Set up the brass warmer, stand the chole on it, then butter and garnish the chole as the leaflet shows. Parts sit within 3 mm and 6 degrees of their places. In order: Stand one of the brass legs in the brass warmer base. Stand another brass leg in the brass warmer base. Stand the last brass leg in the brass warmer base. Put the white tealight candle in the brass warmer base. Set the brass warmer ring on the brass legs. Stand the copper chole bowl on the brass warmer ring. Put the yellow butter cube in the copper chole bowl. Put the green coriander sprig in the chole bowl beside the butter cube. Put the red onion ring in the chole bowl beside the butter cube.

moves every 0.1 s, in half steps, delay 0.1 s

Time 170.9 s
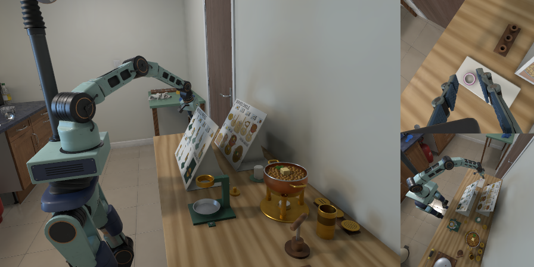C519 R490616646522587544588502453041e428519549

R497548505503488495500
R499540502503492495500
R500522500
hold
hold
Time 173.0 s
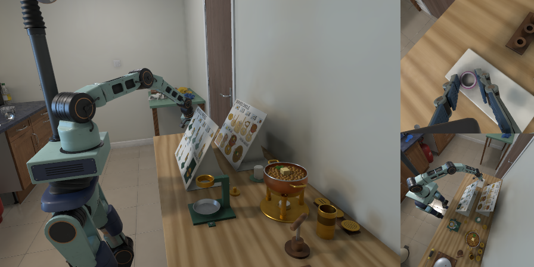C519 R490632647522586547591500458034e431530550

hold
R500498500
R501476498499504502496
R501446498497508505500
R504418493495516509500
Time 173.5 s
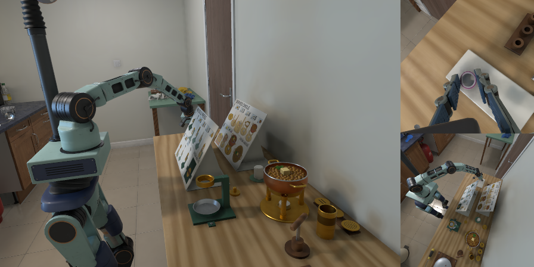C519 R490624646521587545589502454033e430526550

R508404484494522510500e475448499
R513400471493526512500
R519404458493528512500
R527412444493528512500
R532422433493528512500
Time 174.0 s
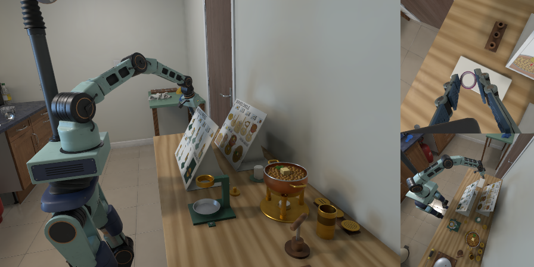C519 R494601637522591536576507435033e426510547

R537434424494528510500
R542446416494528510500
R547458409492528509500
R548468407492528509500
R548478403493530507500
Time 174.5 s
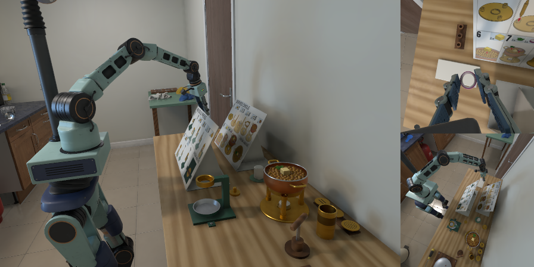C519 R506587614522594525555509417033e428497539

R548484403493530507500
R547488404492528505500e509484482
R548494403492528505500e509488485
R548496403492530505500
R548496403492530505500
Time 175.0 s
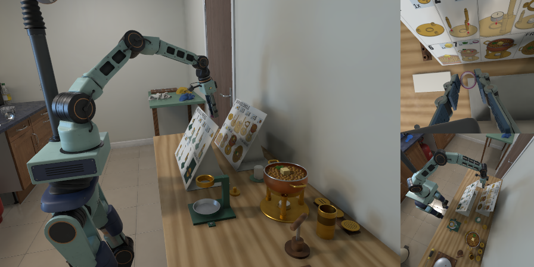C519 R518584587522597513529506405033e431492533

R548496403493528503500
R548494403494528501500
R548494403494530501500
R549496401492530502500
R547498404493528500500
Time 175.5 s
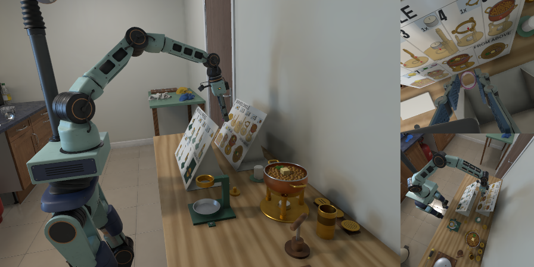C519 R531582560521598502502501400033e437491527

R546498402493530500500
R546496399494530499500e523512489
R547496400492530498500
R546498402492530498500
R545500401493528496500
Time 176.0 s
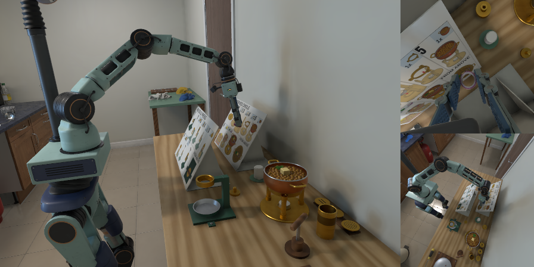C519 R545582530521597488471495404033e445494522

R544500398493528496500
R542500401493528496500
R542502401494530494500
R540504400493530493500
R538502399494528491500
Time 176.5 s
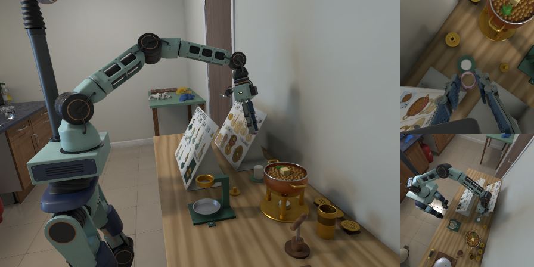C519 R555582504520595478448492415033e454499516

R537504398494526491500
R535506397494528491500
R532510398494528491500e531530477
R528512397492528490500
R525514398493526489500
